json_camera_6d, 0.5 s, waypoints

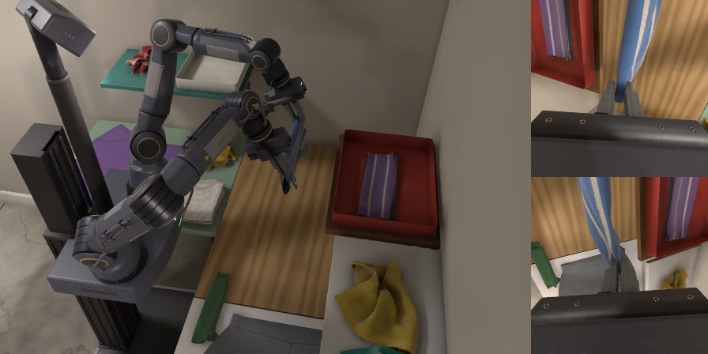R 48 -19 1304, 46 68 57, 87 -19 -46, 4. L 98 -173 1460, 44 72 54, -87 19 46, 13. Base. Camera 2154, -2 -71 -70
{"right": {"position": [0.048, -0.019, 1.304], "rotation": [0.204, -0.709, 0.675, 0.866, -0.191, -0.462], "gripper": 0.004}, "left": {"position": [0.098, -0.173, 1.460], "rotation": [-0.228, 0.672, -0.704, -0.868, 0.188, 0.460], "gripper": 0.013}, "base": [0.000, 0.000, 0.000]}

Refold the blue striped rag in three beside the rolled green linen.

{"right": {"position": [0.029, 0.115, 1.451], "rotation": [0.212, -0.711, 0.671, 0.940, -0.039, -0.339], "gripper": 0.004}, "left": {"position": [0.078, -0.040, 1.608], "rotation": [-0.229, 0.663, -0.713, -0.941, 0.036, 0.336], "gripper": 0.008}, "base": [0.000, 0.000, 0.000]}
